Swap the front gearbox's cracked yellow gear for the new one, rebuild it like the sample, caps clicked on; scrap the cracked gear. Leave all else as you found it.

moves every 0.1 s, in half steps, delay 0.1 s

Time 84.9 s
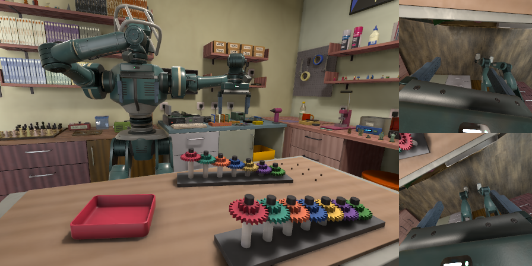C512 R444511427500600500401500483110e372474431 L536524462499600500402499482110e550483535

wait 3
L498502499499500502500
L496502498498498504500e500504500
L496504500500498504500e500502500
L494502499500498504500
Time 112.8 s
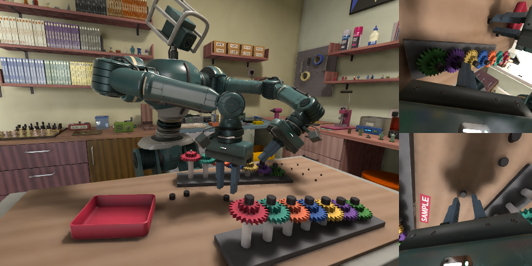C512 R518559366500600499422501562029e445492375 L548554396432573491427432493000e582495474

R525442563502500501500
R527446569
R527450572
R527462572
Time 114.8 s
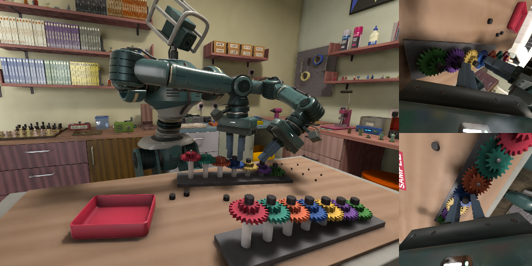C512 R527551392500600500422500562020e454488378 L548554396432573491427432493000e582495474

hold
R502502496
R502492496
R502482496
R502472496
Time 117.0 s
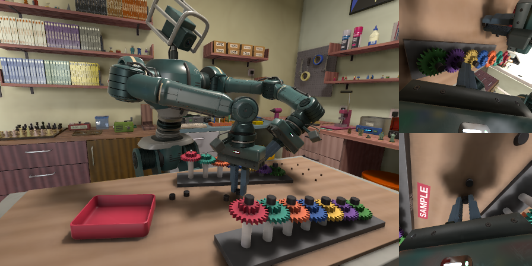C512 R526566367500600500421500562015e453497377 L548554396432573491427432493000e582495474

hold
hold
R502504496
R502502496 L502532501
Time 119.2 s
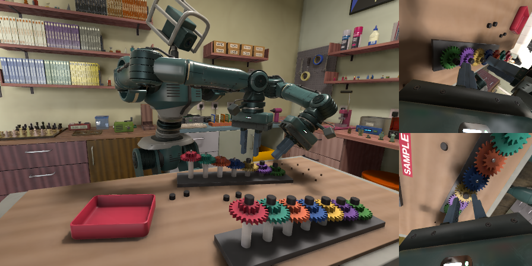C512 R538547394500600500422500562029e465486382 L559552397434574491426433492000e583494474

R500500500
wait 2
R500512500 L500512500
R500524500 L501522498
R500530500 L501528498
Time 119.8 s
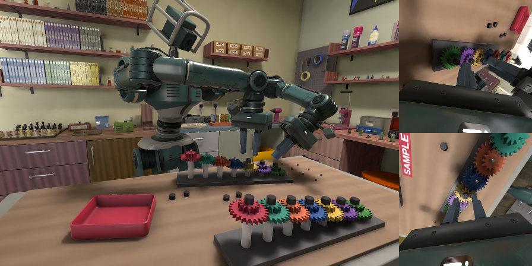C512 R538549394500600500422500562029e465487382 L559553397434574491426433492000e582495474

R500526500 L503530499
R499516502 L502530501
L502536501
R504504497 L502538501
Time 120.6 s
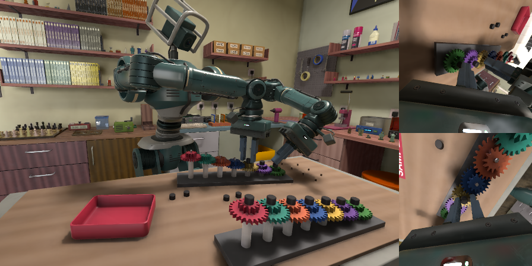C512 R539553394501600500422501562015e465489382 L559556397432573491428432493000e581498473

hold
hold
R500500500
R500490500
R500478500
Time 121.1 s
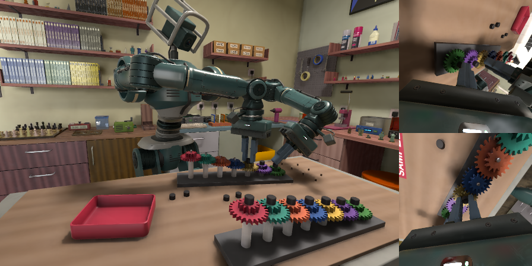C512 R538553394501600500422500562015e465489382 L559556397432573491428431493000e581498473

R501472498
R502470492
R496478469
R491490441
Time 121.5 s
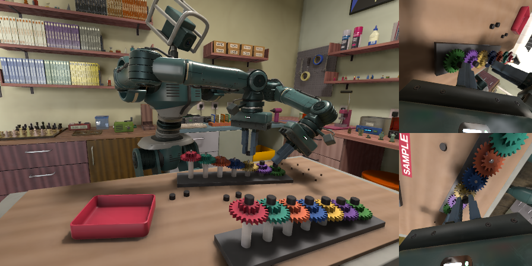C512 R538547393500600500421500562015e465487382 L559556397432573491427432493000e581498473

R488516416500500500500
R488544409
R490570422
R494582444
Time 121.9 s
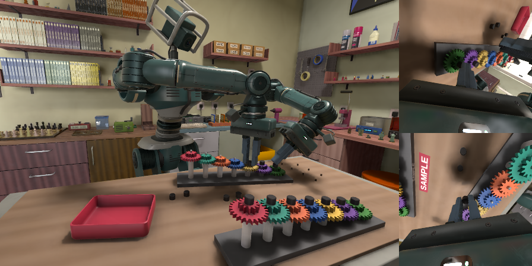C512 R535551376500600501421500562015e461488380 L559556397432573491427432493000e581498473

R498570470
R501548485
R503524495
hold
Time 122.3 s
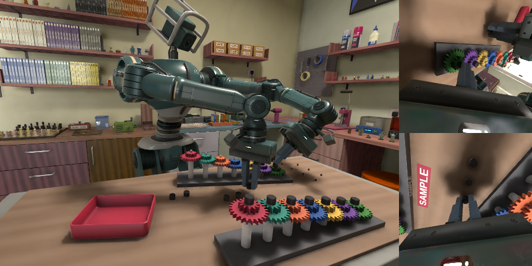C512 R534564371500600500421500562015e461496381 L559556397432573491427432493000e581498473

hold
R502502496
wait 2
R503504495
R506504494
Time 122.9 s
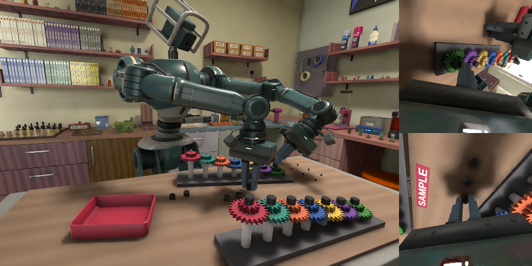C512 R534564371500600500421500562015e461496381 L559556397432573491427432493000e581498473

hold
hold
hold
R502510496
R502518496
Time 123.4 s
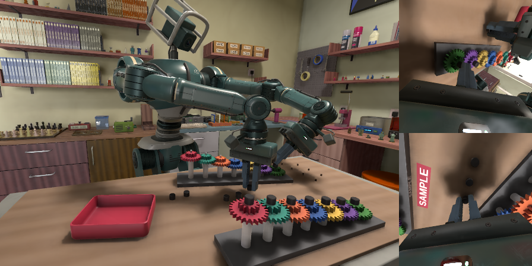C512 R534564371500600500421500562015e462496381 L559556397432573491427432493000e581498473

R502520496
R504516497500500500514
R503512499
hold
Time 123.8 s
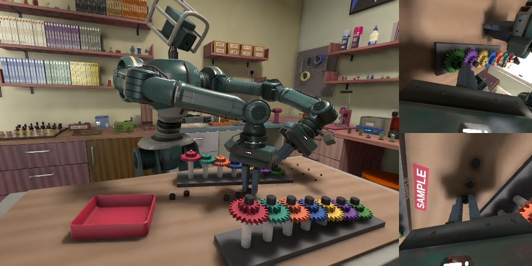C512 R534567370500600500421500562015e462498381 L559556397432573491427432493000e581498473

R502504496
R502502496 L502532501
R502490496 L502522501
R501474498500500500518 L502508501e502488501
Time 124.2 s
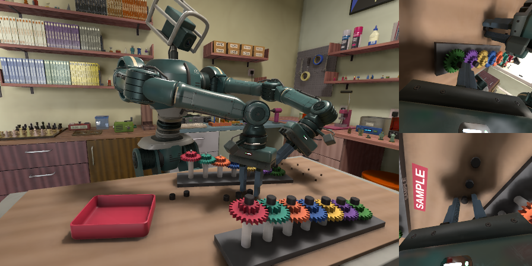C512 R534568371500600500421500562029e462498381 L559556397432573491427432493000e581498473

R492448502 L502490501
R477426508 L504472500502500496540
R458422518 L519458503501500498540
R440430527 L536460508500500500540
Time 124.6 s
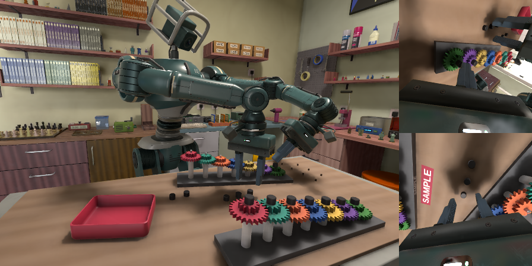C512 R532557371501600500421501562047e458492379 L560553397433574492426433492001e582494474

R426442533501500503500 L563464514500500500540
R418452535 L582468517500500500540
R412464537 L585472519500500500532
R411474538e416478491 L576476518
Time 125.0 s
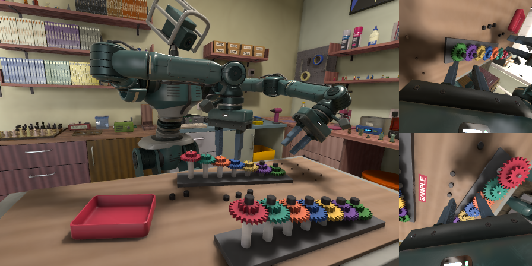C512 R517543378500600499421501562047e442484374 L573544400434574492426433491037e582492474

R413484539 L555482512
R419494536 L535488507
R440504527 L514496503500500500500
R465510515
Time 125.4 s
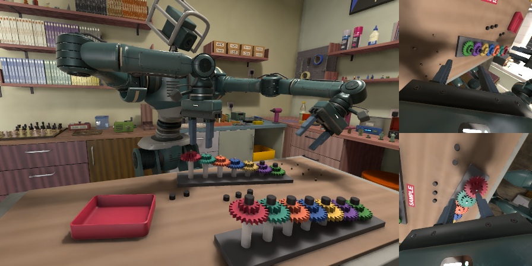C512 R498539386500600499421501562047e425481373 L585540403434574492426433492060e577492467

R485510508
R496506503502500501500
R500502500
hold
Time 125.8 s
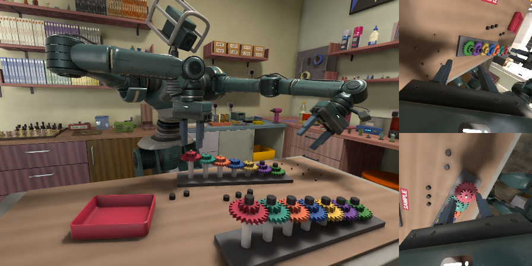C512 R494540388500600500421500562047e420482373 L586540403434574492426433492060e577493467

L502500501
hold
R499500502
R498498504
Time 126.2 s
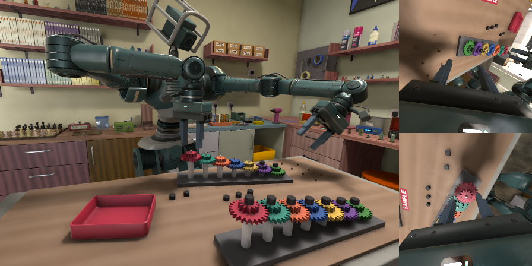C512 R494540388500600500421500562047e420482373 L586540403434574492426433492060e577493467

hold
hold
hold
R500516500
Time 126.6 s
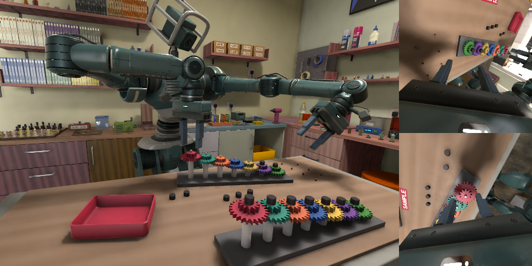C512 R493540388500600500421500562047e420482373 L586540403434574492426433492060e577493467

R498530499
R498536499
R500532500
R502520501
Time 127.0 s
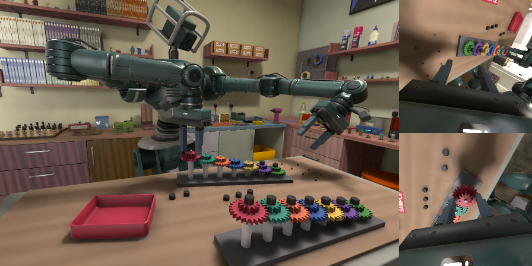C512 R493546388500600500421500562047e420484373 L586540403434574492426433492060e577493467

R500506500
hold
R500500500500500500460
R500500500500500500460
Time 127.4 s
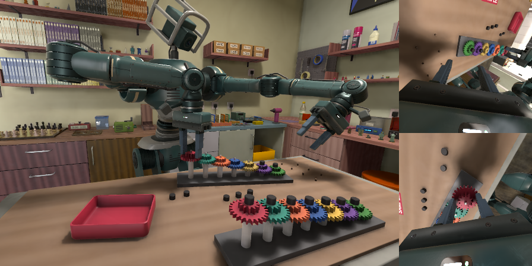C512 R493547388500600500421500562047e421485373 L586540403434574492426433492060e577493467

R500500500500500500460
R500500500500500500466
R500498500
R500486500
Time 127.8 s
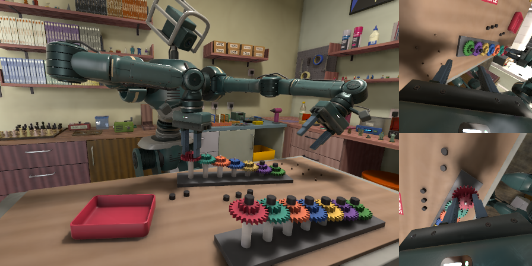C512 R493548388500600500421500562032e421485373 L586540403434574492426433492060e577493467

R500472500
R500460496
R499454486
R499470452
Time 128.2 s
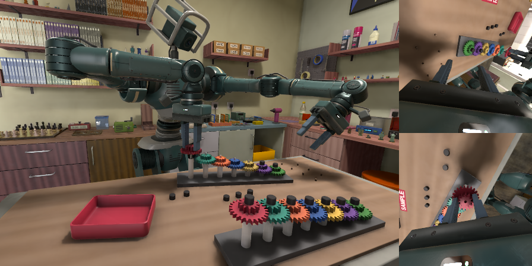C512 R493539387500600500421500562032e420482373 L586540403434574492426433492060e577493467

R498496419
R498516403e488504501
R497528401
R496534402498500499500
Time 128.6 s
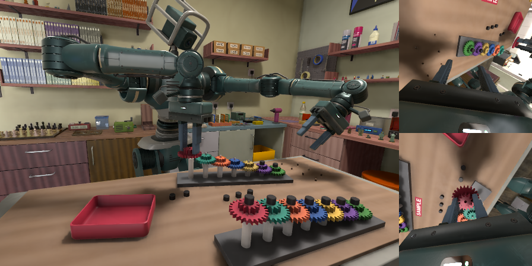C512 R493541370500600501421499562032e418483373 L586540403434574492426433492060e577493467

R496542402
R496546407
R497550412
R498556419
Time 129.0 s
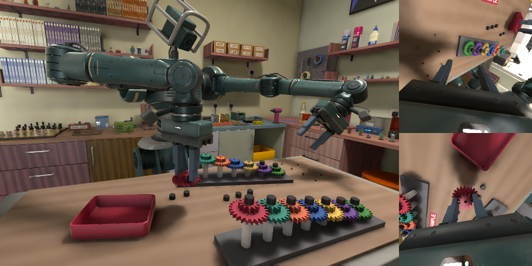C512 R491551347500600501421499562032e422488372 L586540403434574492426433492060e577493467

R500558432
R501548455
R501534478
R499516493
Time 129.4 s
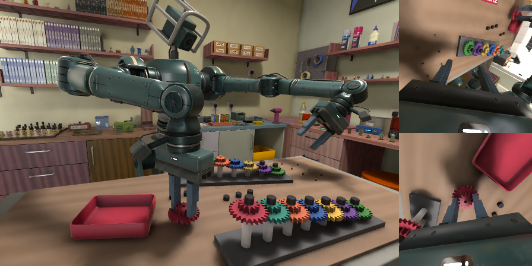C512 R491561337500600501421499562032e426493372 L586540403434574492426433491060e577493467

R501504498
hold
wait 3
R500510500
R500518500
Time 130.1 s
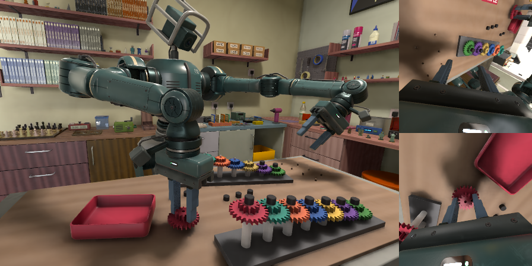C512 R491562337500600500421500562032e427494372 L586540403434574492426433492060e577493467

R500520500
R500516500498500499514
R500510500
hold
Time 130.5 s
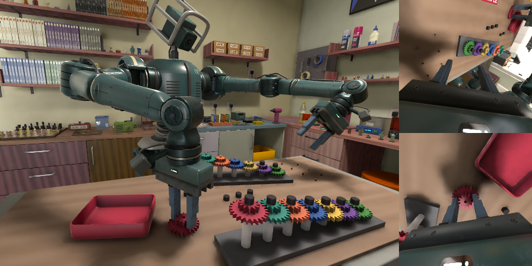C512 R491566337500600500421500562040e427496373 L586540403434574492426433492060e577493467

R500500500
R500496500
R499484502
R502470508
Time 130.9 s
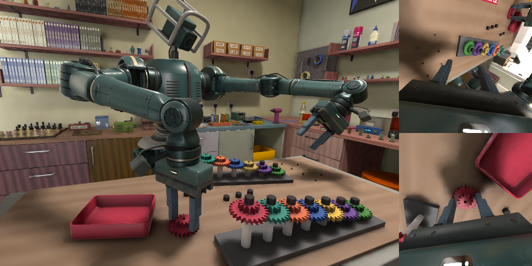C512 R491566337500600500421500562046e427496373 L586540403434574492426433492060e577493467

R509456534
R516450563502500501500
R519448583e487468500 Le500502500
R521450591
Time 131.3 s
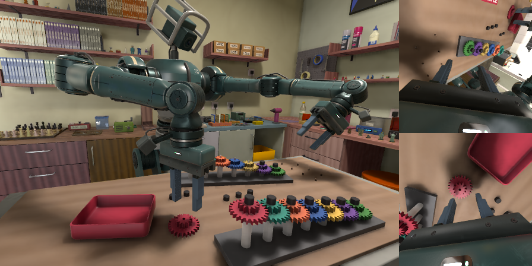C512 R493557344500600500421500562046e424492372 L586540403434574492426433492060e577493467

R522452594
R523454596
R525456597
R525462597
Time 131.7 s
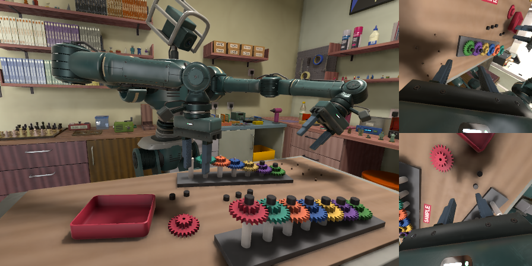C512 R498547364500600499421500562046e424486372 L586540403434574492426433491060e577493467

R523472596502500501500
R521484588
R516500563
R509514534
